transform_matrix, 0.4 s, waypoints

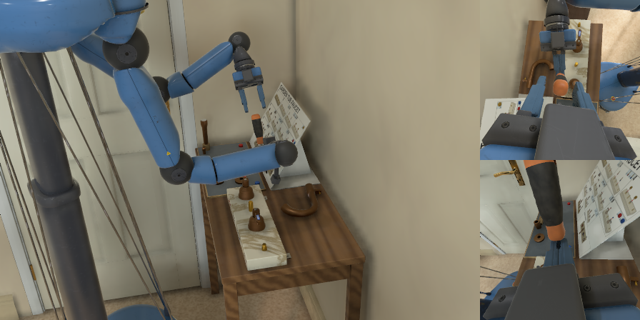R 522 -190 219, 32 87 -38, 94 -33 3, 5. L 534 -143 360, -19 -55 -81, -84 52 -16, 48. Base. Camera -456 -1406 1009, 52 72 -47, 79 -61 -6
right matrix: 0.096 0.944 0.317 0.522 0.373 -0.329 0.868 -0.190 0.923 0.035 -0.383 0.219; gripper: 0.005
left matrix: -0.506 -0.841 -0.191 0.534 -0.652 0.519 -0.554 -0.143 0.565 -0.156 -0.810 0.360; gripper: 0.048
base: 0.000 0.000 0.000

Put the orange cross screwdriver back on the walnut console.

right matrix: 0.098 0.943 0.317 0.522 0.374 -0.330 0.867 -0.190 0.922 0.034 -0.385 0.206; gripper: 0.000
left matrix: -0.507 -0.840 -0.193 0.533 -0.653 0.520 -0.550 -0.143 0.562 -0.153 -0.813 0.346
